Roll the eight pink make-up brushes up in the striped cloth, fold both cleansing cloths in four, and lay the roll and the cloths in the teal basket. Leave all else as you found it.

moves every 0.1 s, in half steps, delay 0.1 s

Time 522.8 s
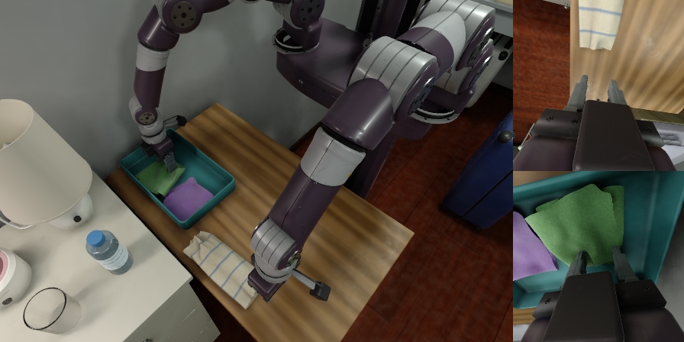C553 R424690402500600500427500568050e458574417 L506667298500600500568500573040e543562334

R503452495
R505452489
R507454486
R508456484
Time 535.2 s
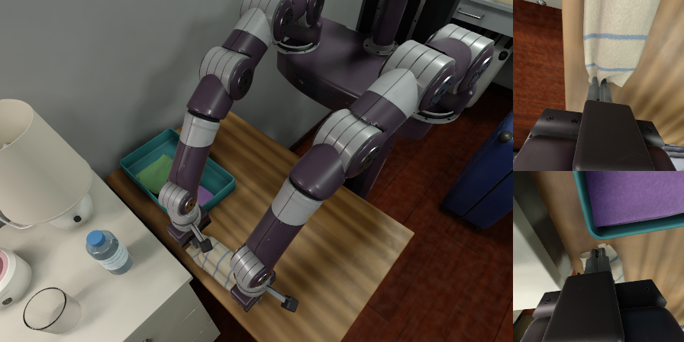C553 R455695336499600499568501573004e484593381 L496697300500600500568500573003e535592334

hold
hold
L501500503500500500497
hold
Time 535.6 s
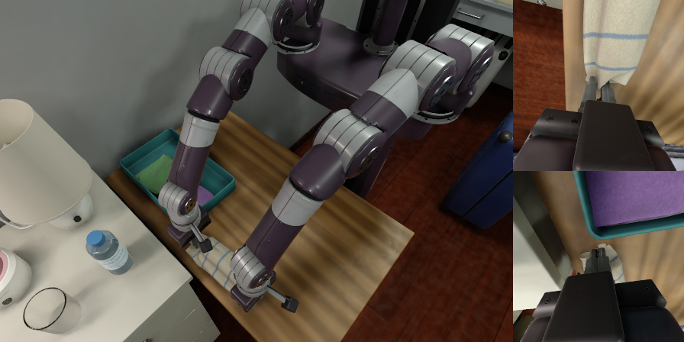C553 R455695336499600499568501573004e484593381 L496697300499600500568500573010e535592334

hold
L502498501500500500513
L504500502
L505502503498500499510
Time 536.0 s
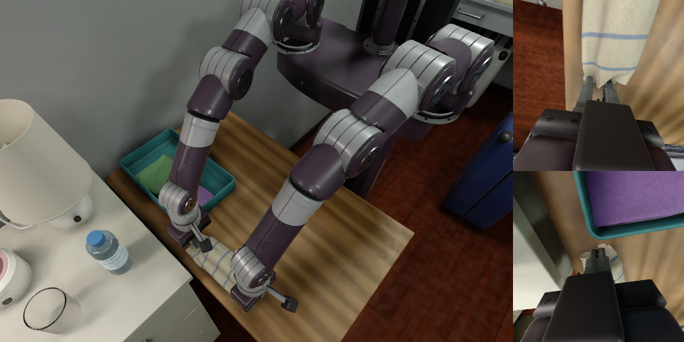C553 R455695336499600499568501573004e484593381 L496697300499600500568500573032e535592334

hold
L503502504501500498510
L503500504
hold
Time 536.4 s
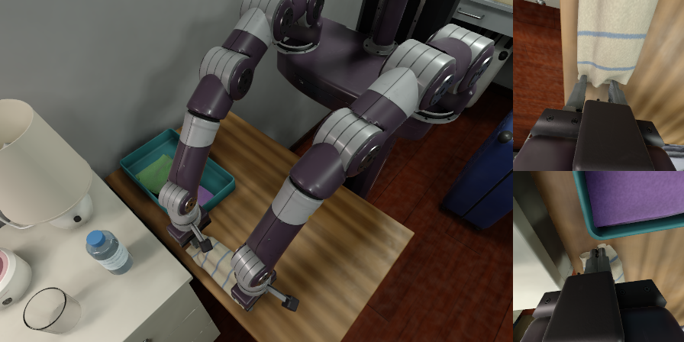C553 R455695336499600499568501573004e484593381 L496697300500600500568500573042e535592334

L504490502
L505478503500500500504
L504468502
L504466502
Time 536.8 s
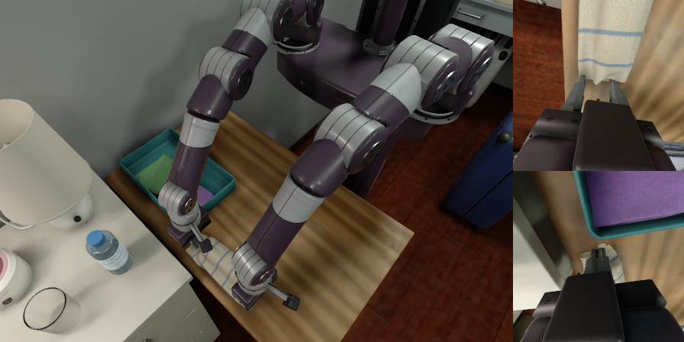C553 R455695336499600499568501573004e484593381 L497693300500600500568500573046e536588334

L504466502
L503470499
L502480501
hold
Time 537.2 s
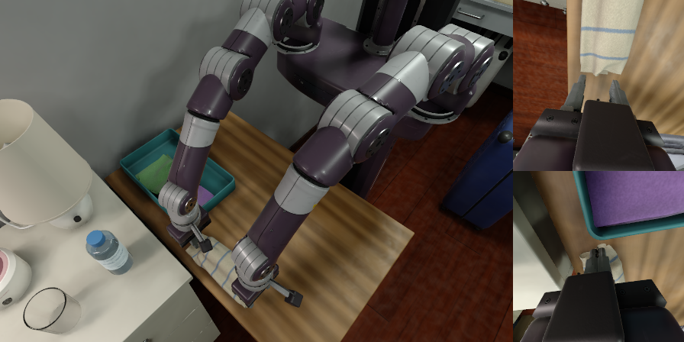C553 R455695336499600499568501573004e484593381 L497687300500600500568500573046e536582334

hold
L502498501
hold
hold
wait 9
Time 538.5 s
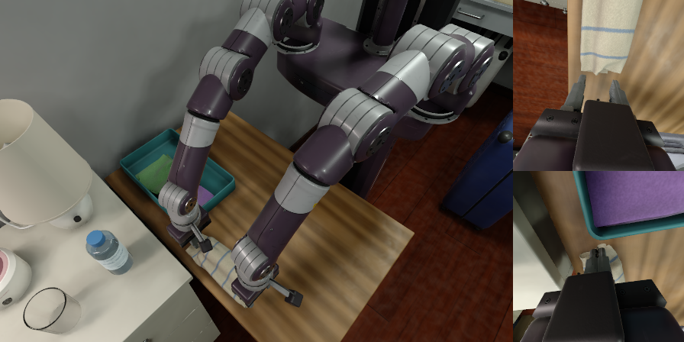C553 R455695336499600499568501573004e484593381 L497687300500600501568500573046e536582334

hold
L501498503
L498500504
L496502504498500499497
L495502506
L492502507
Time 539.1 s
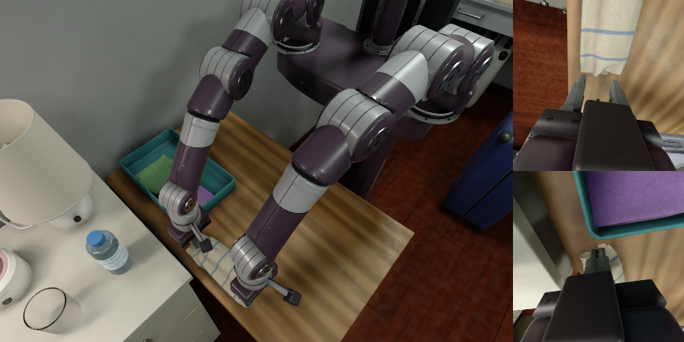C553 R455695336499600499568501573004e484593381 L496688301500600500568500573043e535583335

L492502507
L494504508
L495506506
L496506504
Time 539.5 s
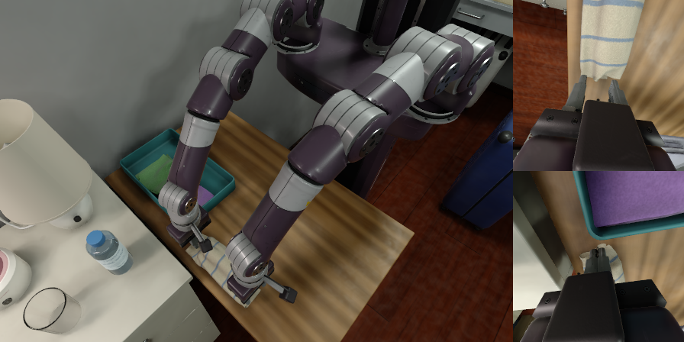C553 R455695336499600499568501573004e484593381 L495689302500600500568500573043e534585335

L498508504
L498510504
L501510503
L501508503
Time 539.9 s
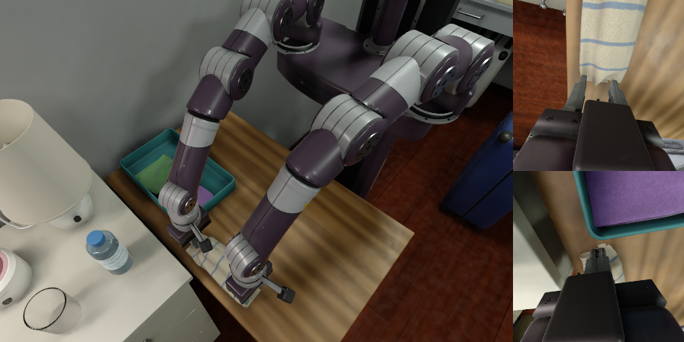C553 R455695336499600499568501573004e484593381 L494691302500600500568500573043e534587336

L502510501
L502510501
L502510501
L499508502
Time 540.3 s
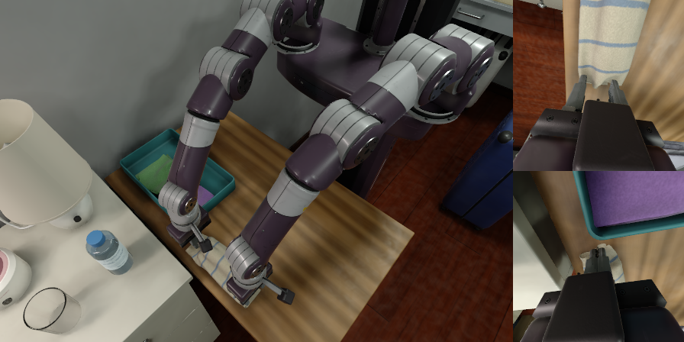C553 R455695336499600499568501573004e484593381 L494694302500600500568500573043e534589335

L501508503
L501508503
L502506501499500502497
hold
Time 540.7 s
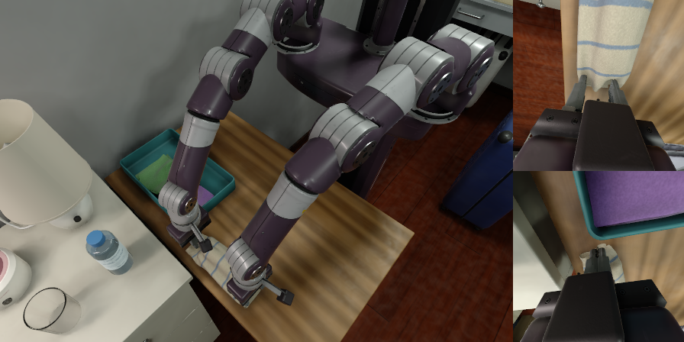C553 R455695336499600499568501573004e484593381 L494696302500600500568500573040e534591335

hold
hold
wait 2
L501498503500500500503
L501500503
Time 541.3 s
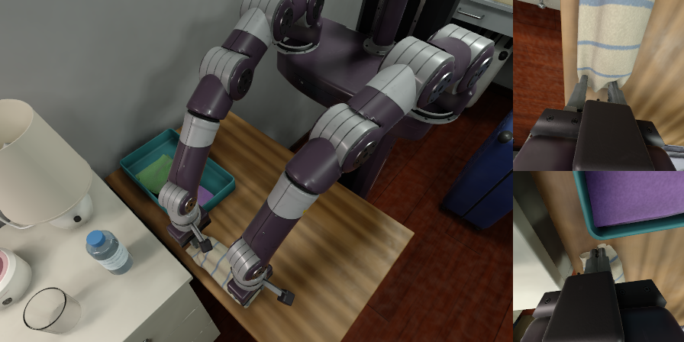C553 R455695336499600499568501573004e484593381 L494696303500600500568500573043e534591335

L502502501500500500497
L500504500
L500504500
L501504503
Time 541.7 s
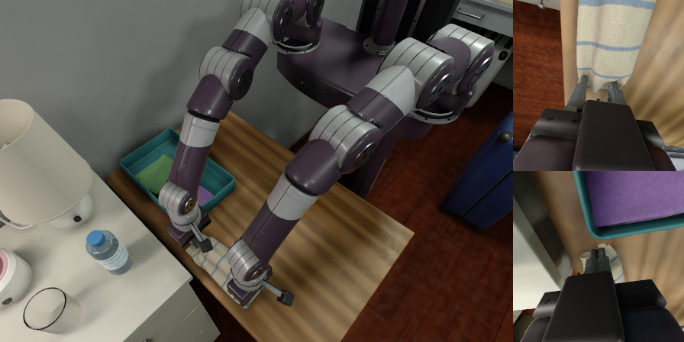C553 R455695336499600499568501573004e484593381 L494697302500600500568500573040e534592335

L503504504500500500495
hold
L504502502
hold
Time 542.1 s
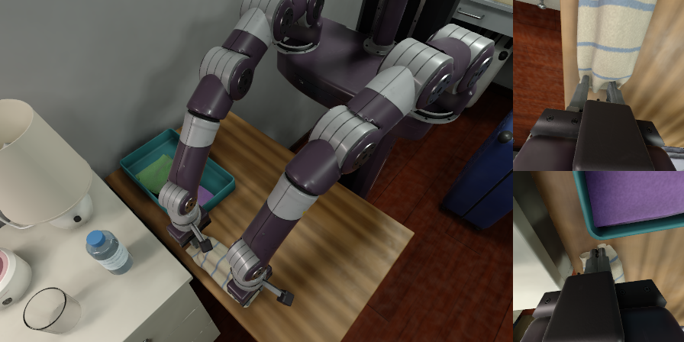C553 R455695336499600499568501573004e484593381 L494697302499600500568501573035e534592335

L504504502501500498495
hold
hold
hold
L503504504500500500495
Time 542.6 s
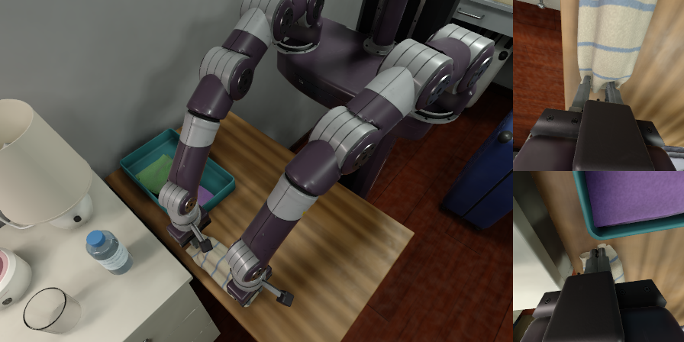C553 R455695336499600499568501573004e484593381 L494697302500600500568500573031e534592335

hold
hold
hold
L504502502501500498495
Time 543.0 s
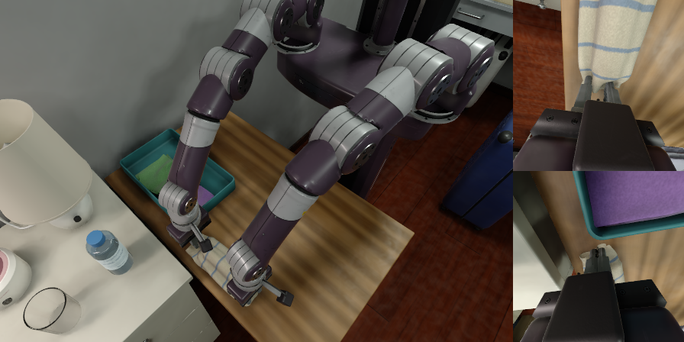C553 R455695336499600499568501573004e484593381 L494697302499600500568501573026e534592335

hold
L504504502
hold
L505504503498500499495
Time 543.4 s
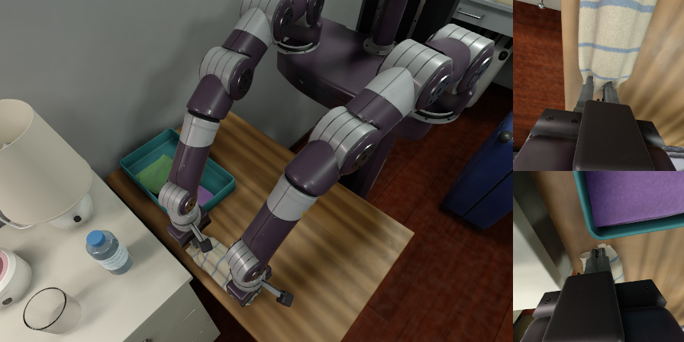C553 R455695336499600499568501573004e484593381 L494697302500600500568500573021e534592335

hold
L503504504500500500494
hold
L504504502501500498496
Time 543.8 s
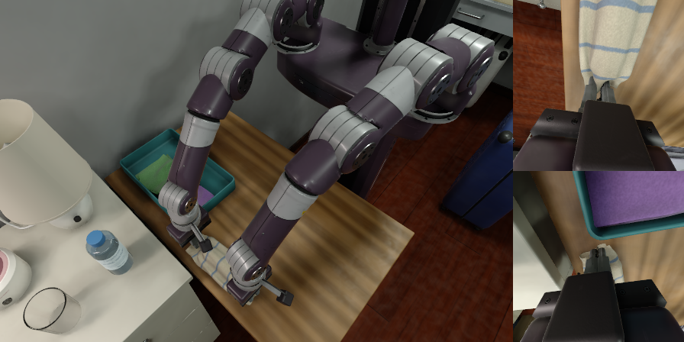C553 R455695336499600499568501573004e484593381 L494697302499600499568501573012e534592335

hold
L505504503500500500497
hold
hold
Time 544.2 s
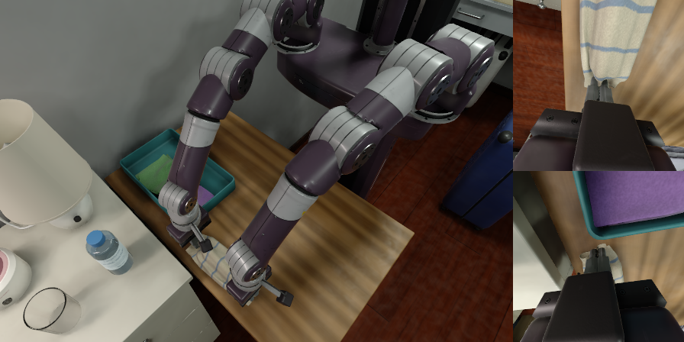C553 R455695336499600499568501573004e484593381 L494696302499600500568501573005e534592335

hold
L504504502499500497497
hold
hold
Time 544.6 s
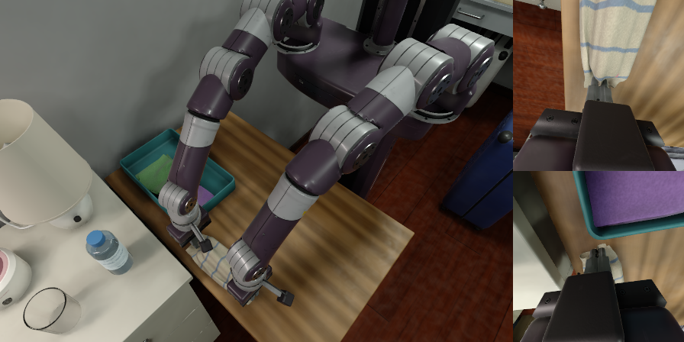C553 R456695336499600499568501573004e484593381 L494696302500600500568500573004e534592335

hold
hold
hold
hold
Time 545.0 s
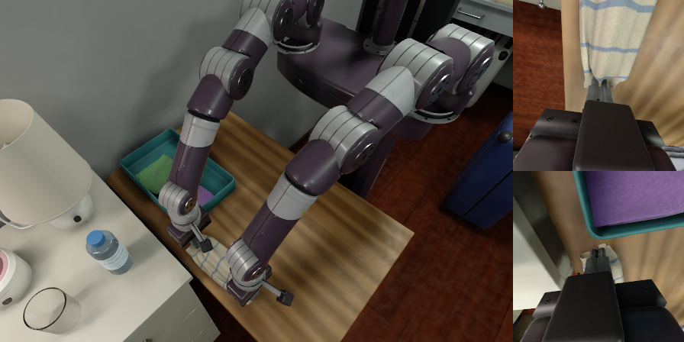C553 R456695336499600499568501573004e484593381 L494696302500600500568500573004e534592335

hold
hold
hold
hold
hold
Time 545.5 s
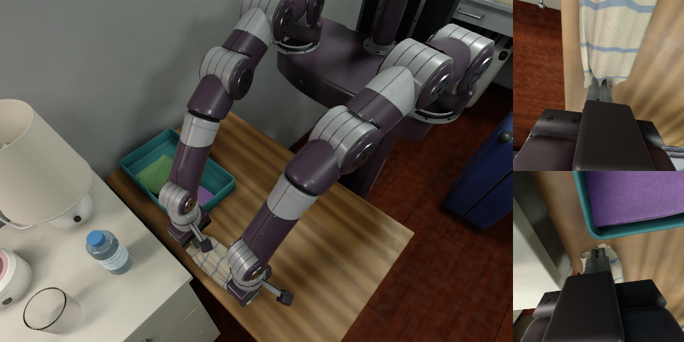C553 R456695336499600499568501573004e484593381 L494696302500600500568500573004e534592335

hold
hold
hold
hold
hold
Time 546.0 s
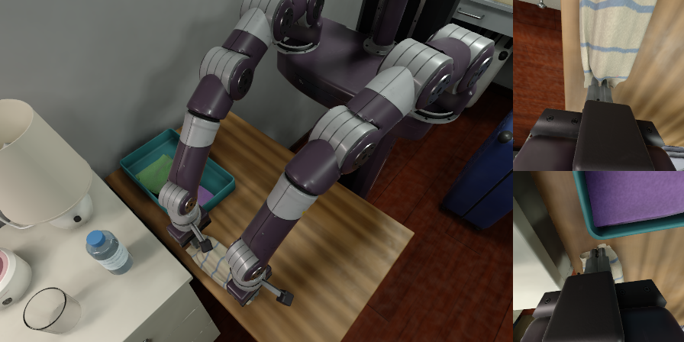C553 R456695336499600499568501573004e484593381 L494696302500600500568500573004e534592335

R500498504 L504498502
R500492504 L504494502
R502484505501500498500 L505486503
R503476504 L504476504
